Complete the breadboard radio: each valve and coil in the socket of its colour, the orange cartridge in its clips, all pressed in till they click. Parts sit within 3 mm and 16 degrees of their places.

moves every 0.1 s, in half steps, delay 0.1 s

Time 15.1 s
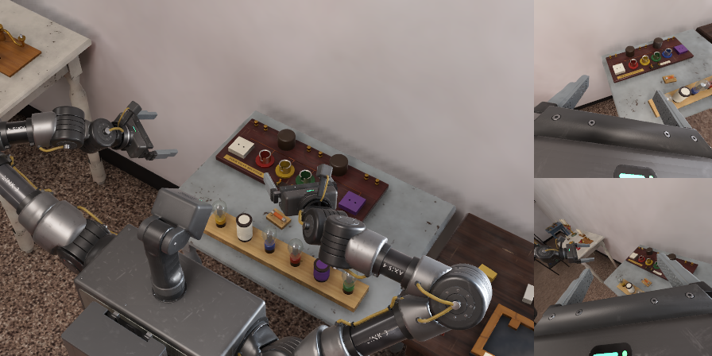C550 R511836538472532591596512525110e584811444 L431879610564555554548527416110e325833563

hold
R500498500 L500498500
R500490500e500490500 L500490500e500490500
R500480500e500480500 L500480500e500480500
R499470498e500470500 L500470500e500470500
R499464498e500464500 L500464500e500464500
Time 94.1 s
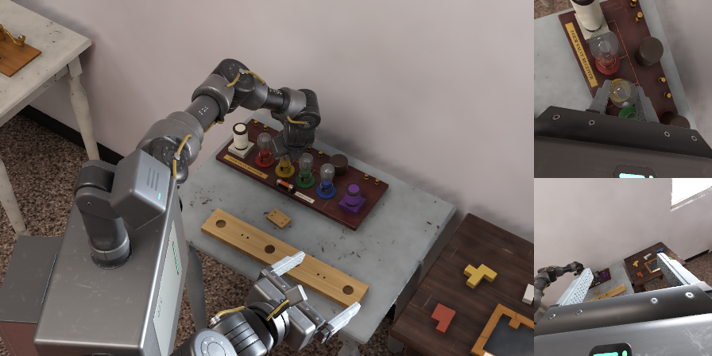C550 R523773428565532569569512429110e477748318 L508929637483588544592499538040e474827599

hold
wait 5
L500500500500500500519
hold
hold
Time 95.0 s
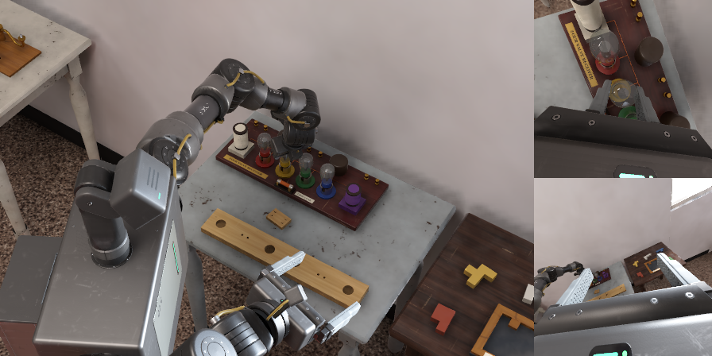C550 R523773428565532569569512429110e477748318 L508929638483588544592499538043e474827599

hold
L499500498
L501486494
L502464489501500502500
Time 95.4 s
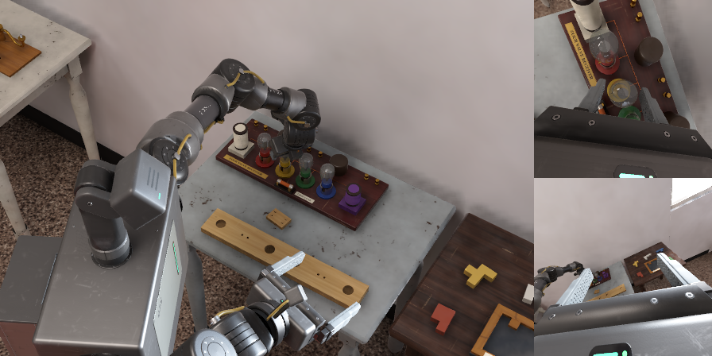C550 R523773428565532569569512429110e477748318 L508929637483588544592499538059e474827599

L501442480
L495426467
L483418461
L472416459
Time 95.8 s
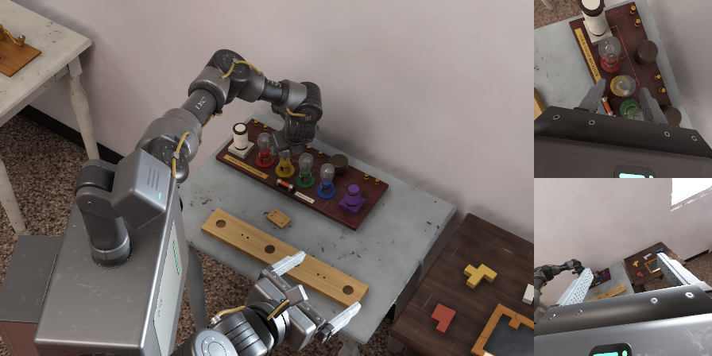C550 R523773428565532569569512429110e477748318 L507916632482588544592499538059e469818602

L467426462
L470442470
L479466480
L489486491
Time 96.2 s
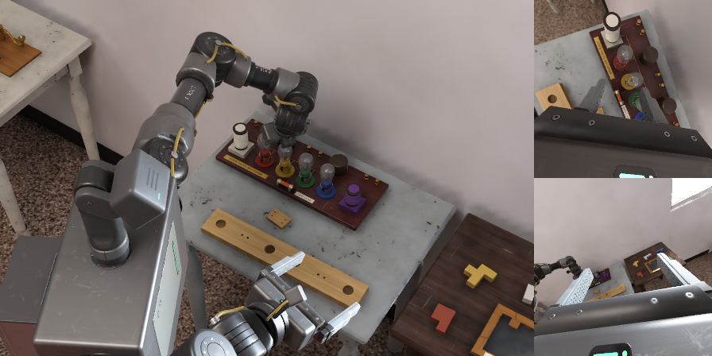C550 R523773427565532569569512429110e477748318 L501901625483588545593499538059e463811605

hold
hold
hold
hold
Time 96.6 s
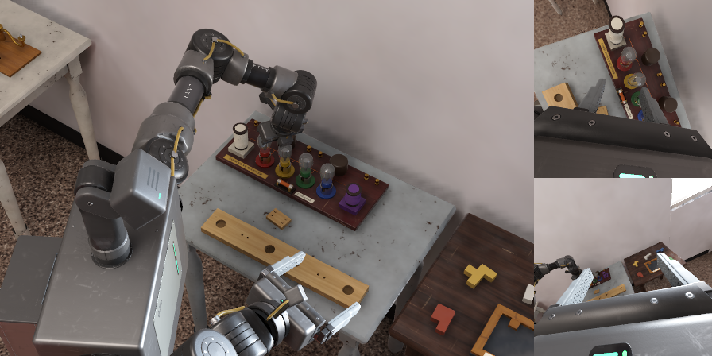C550 R523773428565532569569512429110e477748318 L500901624482588544592500538059e463810605

hold
hold
hold
hold
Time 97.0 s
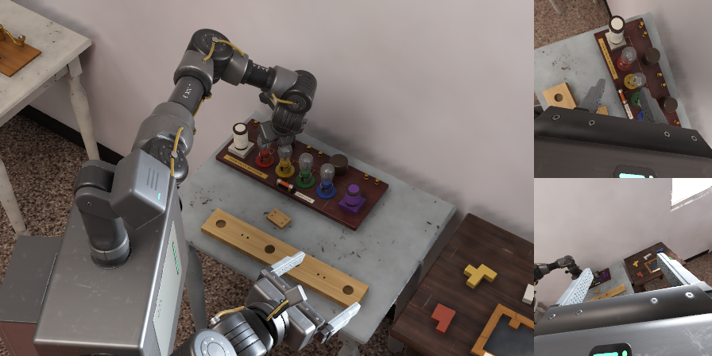C550 R523773428565532569569512429110e477748318 L500901624482588544592500538059e463810605

hold
hold
hold
hold
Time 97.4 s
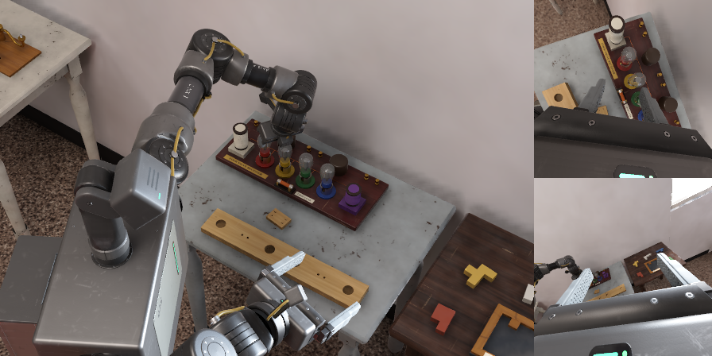C550 R523773428565532569569512429110e477748318 L500901624482588544592500538059e463810605

hold
hold
hold
hold
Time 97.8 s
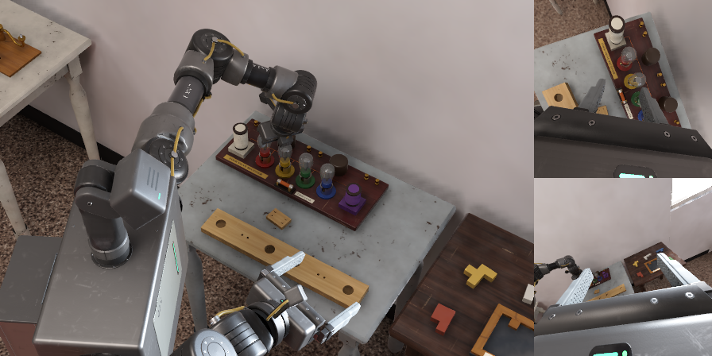C550 R523773428565532569569512429110e477748318 L500901624482588544592500538059e463810605

done
